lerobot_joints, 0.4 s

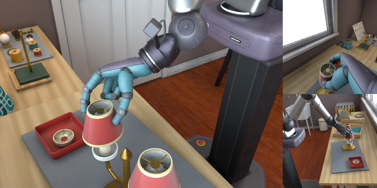R joints 7 47 41 114 61 -59 10, 586 153 236, 57 35 -74, 52 -85 0, 59, tips 16 11 125, 24 84 126, 7 85 126, -10 41 63, -21 40 57. Torso joints 778. Base. Camera 732 566 608, -40 -69 -60, -87 50 0
{"j1.pos": 7.0, "j2.pos": 46.6, "j3.pos": 41.4, "j4.pos": 114.2, "j5.pos": 60.8, "j6.pos": -58.9, "j7.pos": 9.6, "grip.pos": 61, "thumb_x.pos": 15.5, "thumb_y.pos": 10.5, "thumb_z.pos": 124.6, "index_x.pos": 23.6, "index_y.pos": 83.8, "index_z.pos": 125.7, "middle_x.pos": 6.7, "middle_y.pos": 85.2, "middle_z.pos": 125.6, "ring_x.pos": -9.6, "ring_y.pos": 41.1, "ring_z.pos": 62.8, "little_x.pos": -21.4, "little_y.pos": 39.8, "little_z.pos": 56.8, "t1.pos": 778.4, "forward.pos": 0.0, "left.pos": 0.0, "turn_left.pos": 0.0}

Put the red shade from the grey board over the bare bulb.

{"j1.pos": 7.0, "j2.pos": 46.7, "j3.pos": 41.4, "j4.pos": 114.2, "j5.pos": 60.8, "j6.pos": -58.9, "j7.pos": 9.6, "grip.pos": 66, "thumb_x.pos": 15.5, "thumb_y.pos": 7.5, "thumb_z.pos": 124.6, "index_x.pos": 23.6, "index_y.pos": 87.8, "index_z.pos": 125.7, "middle_x.pos": 6.7, "middle_y.pos": 88.5, "middle_z.pos": 125.7, "ring_x.pos": -9.5, "ring_y.pos": 41.0, "ring_z.pos": 62.3, "little_x.pos": -20.7, "little_y.pos": 39.5, "little_z.pos": 56.0, "t1.pos": 778.3, "forward.pos": -0.1, "left.pos": 0.0, "turn_left.pos": 0.0}
